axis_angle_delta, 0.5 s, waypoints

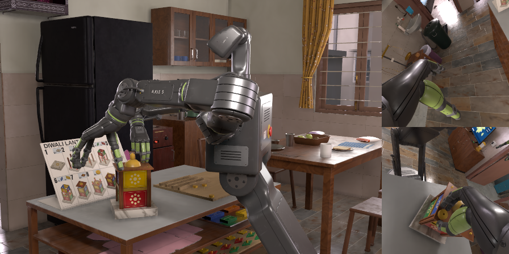R 482 -251 209, 0 0 -100, -59 81 0, 32, tips 15 24 124, 24 70 126, 6 70 125, -10 40 66, -22 39 60. L 314 399 326, 0 0 -100, -100 0 0, 96, tips 15 12 123, 21 -106 124, 4 -106 125, -13 -107 122, -28 -104 102. Base. Camera -273 1419 574, 31 -94 -12, -95 -31 1

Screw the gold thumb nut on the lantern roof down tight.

right position: 0.0 0.1 0.0; rotation: -0.01 0.01 1.00 32.9; thumb: -0.1 -0.1 0.0; index: 0.0 0.1 0.0; middle: 0.0 0.0 0.0; ring: 0.0 0.0 -0.1; little: 0.0 0.0 0.0
left position: -0.1 0.1 0.0; rotation: -0.99 0.12 -0.07 0.1
base: 0.0 0.0 0.0
